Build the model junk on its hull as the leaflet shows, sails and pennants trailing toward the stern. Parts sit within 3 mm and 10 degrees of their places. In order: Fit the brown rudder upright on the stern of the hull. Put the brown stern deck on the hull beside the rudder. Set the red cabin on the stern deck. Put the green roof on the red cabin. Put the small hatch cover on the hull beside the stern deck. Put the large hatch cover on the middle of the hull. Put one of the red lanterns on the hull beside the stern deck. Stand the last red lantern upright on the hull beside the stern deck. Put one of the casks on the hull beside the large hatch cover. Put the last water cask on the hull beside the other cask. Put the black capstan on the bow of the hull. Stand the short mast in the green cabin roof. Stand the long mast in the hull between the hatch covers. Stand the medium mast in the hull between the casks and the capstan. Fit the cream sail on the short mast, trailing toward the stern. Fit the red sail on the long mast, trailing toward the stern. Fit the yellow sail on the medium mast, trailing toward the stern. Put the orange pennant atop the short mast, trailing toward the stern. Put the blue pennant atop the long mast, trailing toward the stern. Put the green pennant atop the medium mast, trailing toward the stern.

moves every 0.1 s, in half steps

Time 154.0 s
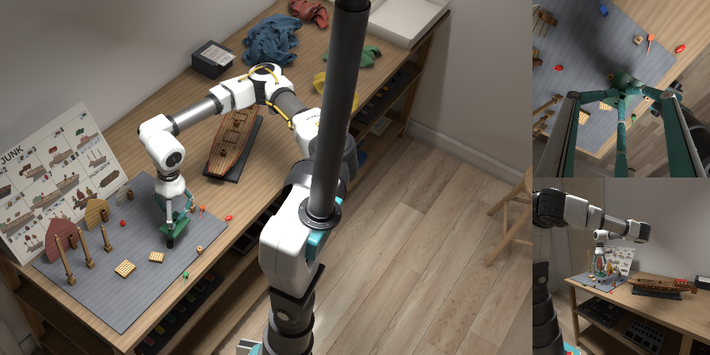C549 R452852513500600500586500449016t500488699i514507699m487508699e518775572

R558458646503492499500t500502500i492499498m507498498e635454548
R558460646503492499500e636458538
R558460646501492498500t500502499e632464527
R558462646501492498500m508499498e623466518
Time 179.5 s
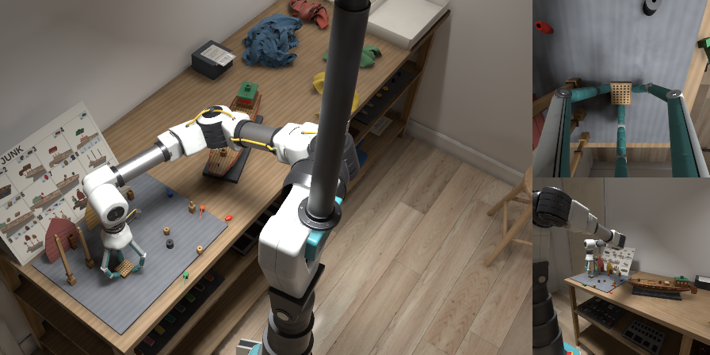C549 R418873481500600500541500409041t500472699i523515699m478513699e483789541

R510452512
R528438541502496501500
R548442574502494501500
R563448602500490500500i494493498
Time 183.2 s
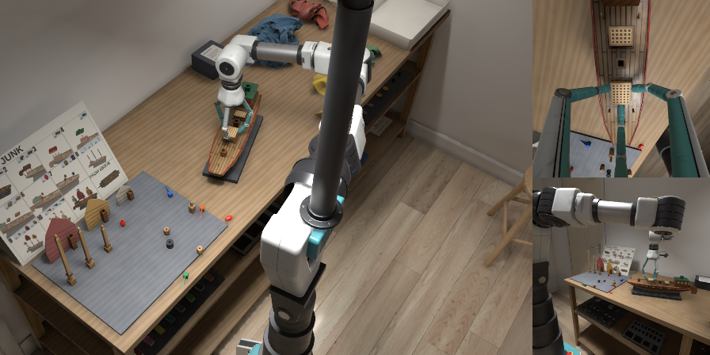C549 R489852601500600500570500428041t500471699i524514699m478512699e574763578

R502512496
R502512496
R502510496
R501506498
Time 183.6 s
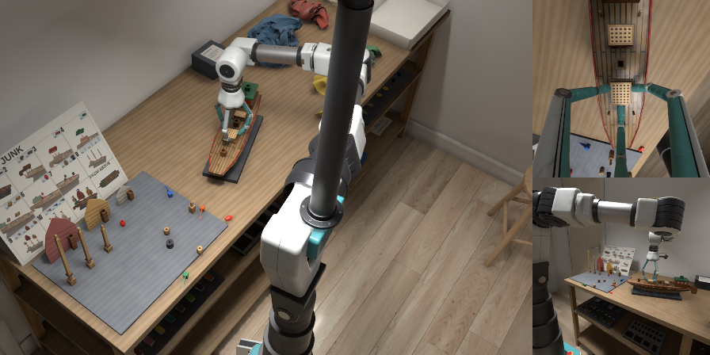C549 R489855601500600500570500428041t500471699i524514699m478512699e574764578

hold
hold
R501498498t500504499i496495499m502498499
R501496498t500501500i499499500m501500500
Rt500499500i501500500m499500500
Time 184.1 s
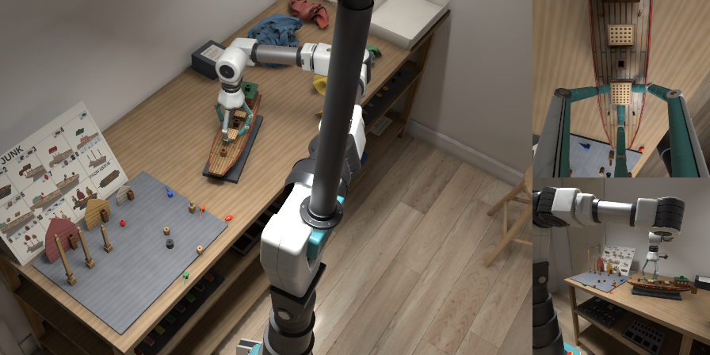C549 R489855601500600501570500428042t500471699i524514699m478512699e574764578

R501496498499500502500t500499500i501500500m499501500
Rt500498500i502501500m498501500
Rt500497500i502501500m498502500
R500496496m498501500
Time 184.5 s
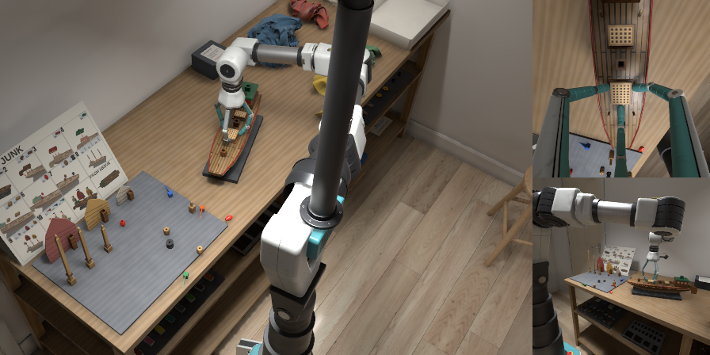C549 R489855601499600500570500428048t500468699i526516700m476514699e574764578

Rt500499500i502501500m497502500
Rt500501500m497502500
R500494496e497494501
R500474496
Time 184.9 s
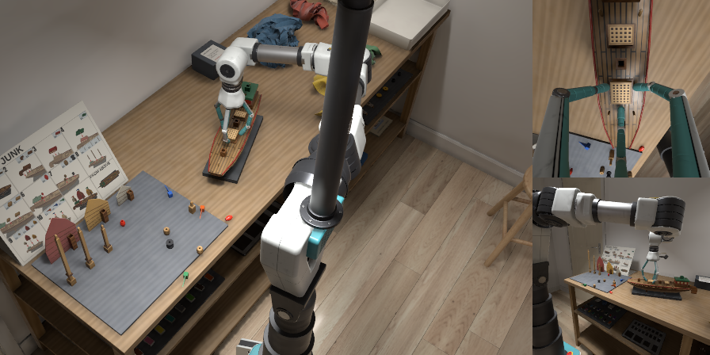C549 R489855601499600500570500428051t500468699i528516700m473515699e574764578

R494454490
R470448467500506500500
R443458440500512500500t500502500i497498500m502499500
R417476415501516498500t500508500i493495500m507496500
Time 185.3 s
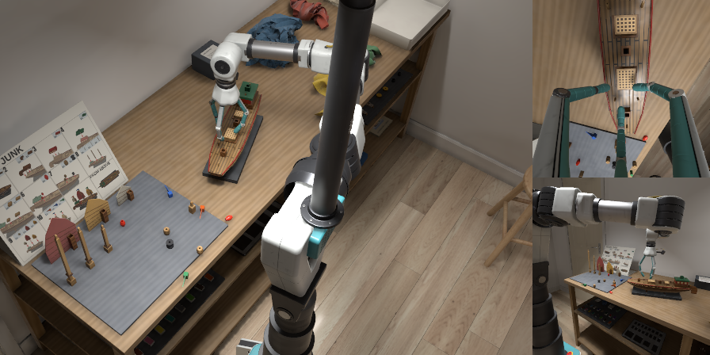C549 R483847595499600500567501425048t500470699i526515700m473515699e572763579

R406488403501518498500t500511500i489494500m510495500
R397494394500518500500t500511500i491495500m510495500e406518508
R394496390500520500500t500503499i494497498m505497499e399518505
R391498388500520500500t500500501i499499500m500499500e390518500
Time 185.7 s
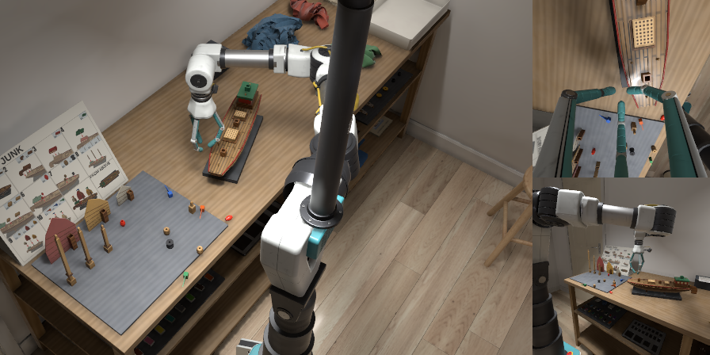C549 R466847578500600500558500419025t500480699i515509699m484509699e557766580

R390504386500522500500t500501500i498499500m501499500e385522493
R388508385500522500500t500506499i494496499m506497499e381522487
R390514386500522500500t500501500i500499500m501500500
R390518386500520500500t500504499i496497499m504498499
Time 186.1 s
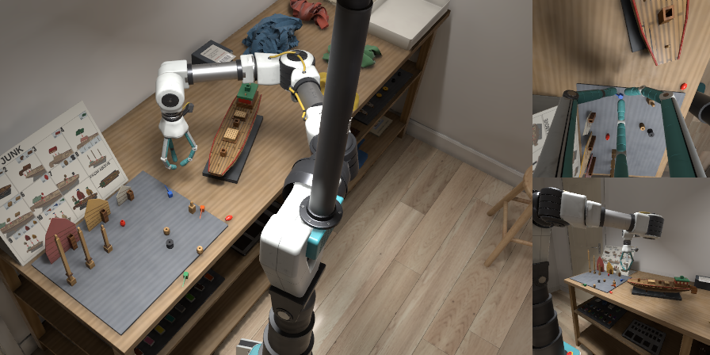C549 R447849559501600500547500412019t500483699i513507699m486508699e536769578

R392522387500520500500t500499501i503502501m498501501
R392528387501520503500t500499501
R393532387501522503500
R397534394501520503500t500499500
